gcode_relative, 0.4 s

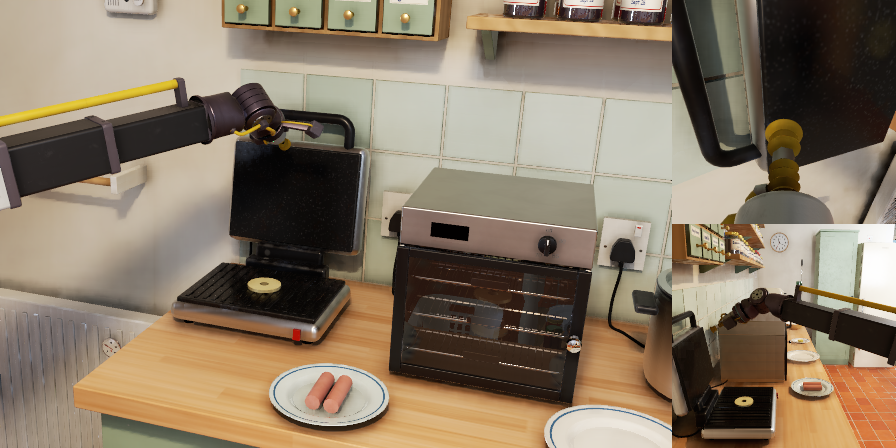R 282 -861 324, 61 -61 -50, -52 17 -84, 40. Camera -1077 -229 638, 83 -46 -30, -47 -88 4

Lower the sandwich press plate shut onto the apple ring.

G91 G1 X39.2 Y-39.1 Z18.5 A-8.9 B-9.0 C0.7 S40.0
